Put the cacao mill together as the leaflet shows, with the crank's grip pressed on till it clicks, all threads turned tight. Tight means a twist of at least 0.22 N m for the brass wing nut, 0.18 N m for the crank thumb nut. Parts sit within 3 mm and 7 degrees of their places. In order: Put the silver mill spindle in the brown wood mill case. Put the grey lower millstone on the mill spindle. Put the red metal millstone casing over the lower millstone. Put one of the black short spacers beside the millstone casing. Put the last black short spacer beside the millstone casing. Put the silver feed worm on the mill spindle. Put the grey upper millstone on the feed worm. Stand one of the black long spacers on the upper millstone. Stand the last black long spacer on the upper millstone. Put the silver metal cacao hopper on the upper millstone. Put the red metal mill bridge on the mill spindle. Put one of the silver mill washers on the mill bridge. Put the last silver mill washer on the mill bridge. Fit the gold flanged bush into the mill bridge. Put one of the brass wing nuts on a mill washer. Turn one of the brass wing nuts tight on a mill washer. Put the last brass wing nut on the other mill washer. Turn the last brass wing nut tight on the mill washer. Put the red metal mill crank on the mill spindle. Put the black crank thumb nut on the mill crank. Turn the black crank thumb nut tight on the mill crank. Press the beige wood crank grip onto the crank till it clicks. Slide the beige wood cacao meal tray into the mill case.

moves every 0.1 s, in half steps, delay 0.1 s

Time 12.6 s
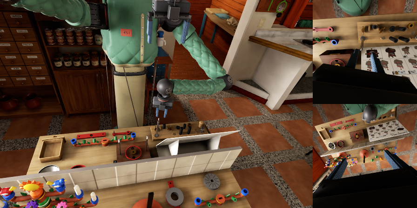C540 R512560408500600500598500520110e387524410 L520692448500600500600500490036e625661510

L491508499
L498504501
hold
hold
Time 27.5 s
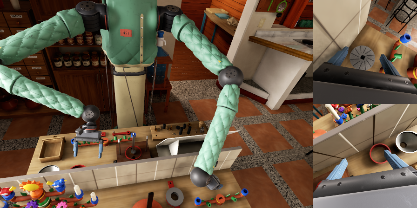C540 R425708380491577437401500514110e319614438 L598730374561570536550500414095e601611447

R447578492489554504500e552548473
R458560494493544504500
R470542497495532504500
R480528498497522503500
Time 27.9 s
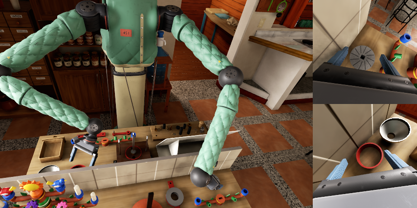C540 R415723378467572439412500548110e325622435 L598730373561570536550500413095e601611447

R485522500497516503500
R494510502
R499502503
hold
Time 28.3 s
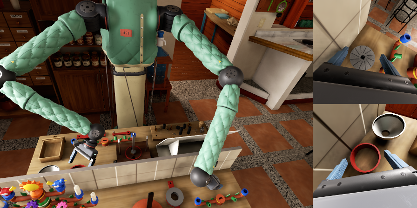C540 R412727377461571441417500556110e327625435 L598730374561570536550500414095e601611447

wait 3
R503494503
hold
R503494503
hold
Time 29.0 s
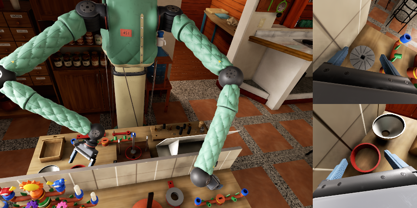C540 R413727378461571441417500555110e327625435 L598730374561570536550500414095e601611447

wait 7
L503498503
hold
hold
hold
L499524504
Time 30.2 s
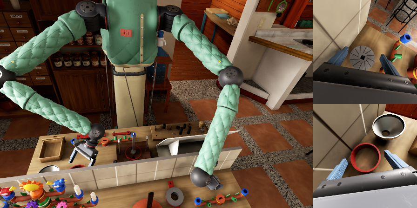C540 R413727378461571441417500555110e327625435 L598730374561570536550500414095e601611447

L500548506
L500554506
L501536502498502501500
L501516502
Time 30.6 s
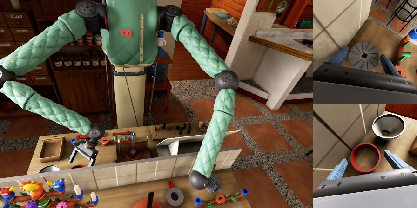C540 R413727377461571441417500555110e327625435 L598740374562570535550500413095e597618447

hold
hold
L501496504500500500481
hold
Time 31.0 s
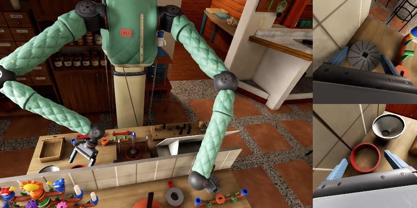C540 R413727378461571441417500555110e327625435 L598740374562571535550500413095e597618447

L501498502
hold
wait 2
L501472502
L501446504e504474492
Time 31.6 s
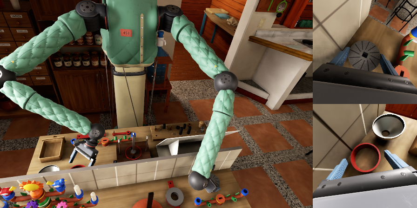C540 R413727378461571441417500555110e327625435 L598740374562571535550500413087e598618447

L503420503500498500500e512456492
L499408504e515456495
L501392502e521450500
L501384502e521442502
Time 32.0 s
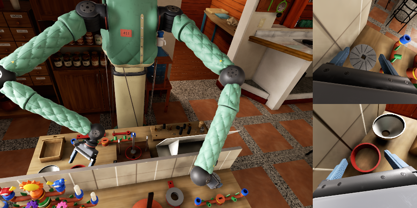C540 R413727377461571441417500555110e327625435 L597724374561571535550500413088e605604448

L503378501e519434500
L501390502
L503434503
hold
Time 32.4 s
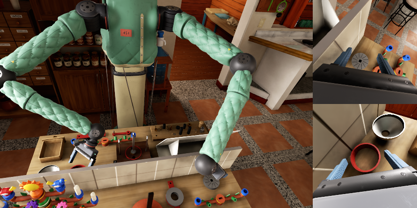C540 R413727378461571441417500556110e327625435 L597701374561571535550499413076e612591450

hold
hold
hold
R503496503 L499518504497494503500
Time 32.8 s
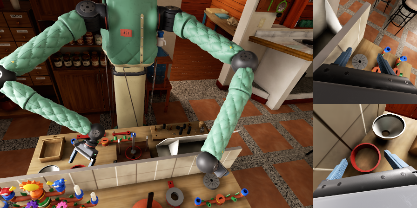C540 R413727377461571441417500555110e327625435 L598701374561570536550500414076e611591450

L500540506496490506500
R504498501 L500560506497490505500
L501568504
L501576502499496503500e459564484
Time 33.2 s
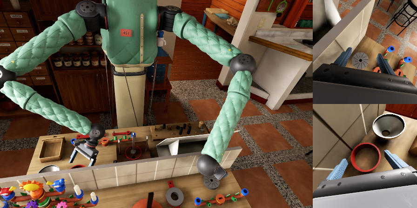C540 R413727377461571441417500556110e328625435 L597710375557573538555500417076e609600450

L499578503497496505519e457562482
L499566504497496503500
L501548504
L501534502
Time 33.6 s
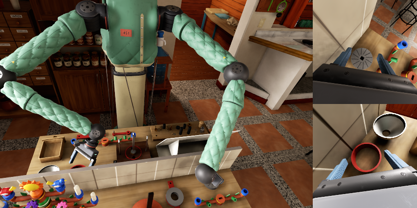C540 R413727377461571441417500555110e328625435 L597725375555574539558500418095e605608449

L501528502
L501518504
hold
hold
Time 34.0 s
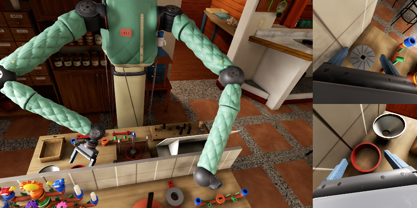C540 R413727377461571441417500555110e328625435 L597731375555574538558500418095e603612449

hold
hold
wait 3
L501524502
L501548502
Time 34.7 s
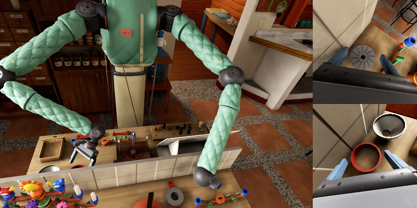C540 R413727377461571441417500556110e328625435 L597732374555574538558500418095e602613448

L499552504
L501532502e460538487
L501516504e469526489
L501504502e474518490
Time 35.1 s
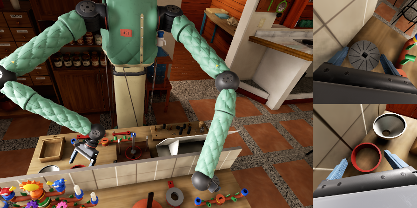C540 R413727377461571441417500555110e328625435 L597741374555574539558500418095e598618448

hold
L501496502501500502481
hold
L501498504500500500500
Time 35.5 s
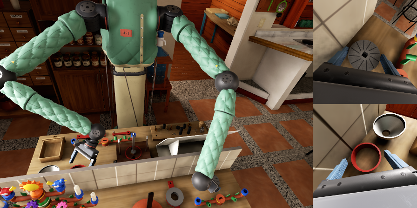C540 R413727377461571441417500555110e328625435 L597740374554574539558500418087e598618448

hold
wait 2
L501492502
L501486502
L503480501
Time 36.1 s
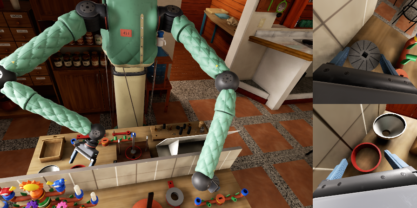C540 R413727377461571441417500555110e328625435 L597740374555574539557500418087e599618448

L503480501
L501484502
hold
hold
